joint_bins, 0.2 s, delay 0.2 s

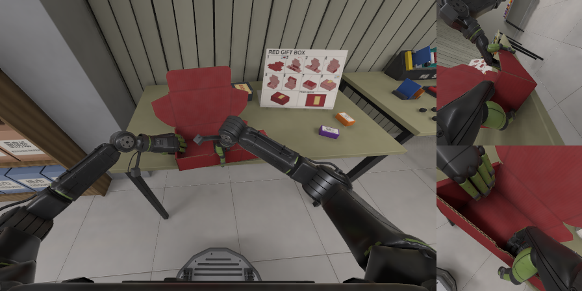R joints 53 15 -61 92 38 -89 45, 489 -8 800, -23 -5 -97, 93 27 -24, 38, tips 15 15 125, 21 66 124, 4 70 123, -12 68 121, -27 71 109. L joints 35 47 -41 96 84 -49 -67, 525 178 802, 45 -11 -89, -12 98 -18, 11, tips 18 -41 122, 21 -67 124, 4 -68 125, -12 -68 122, -28 -81 109. Torso joints 366. Base. Head 0 49. Camera 97 0 1332, 66 0 -75, 0 -100 0

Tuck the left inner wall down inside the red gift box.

128 128 128 128 128 128 128 112 128 128 128 128 128 128 128 128 128 128 128 128 128 128 128 135 133 130 140 126 118 145 208 127 128 128 127 121 126 128 128 128 128 127 128 128 128 128 128 128 128 128 128 128
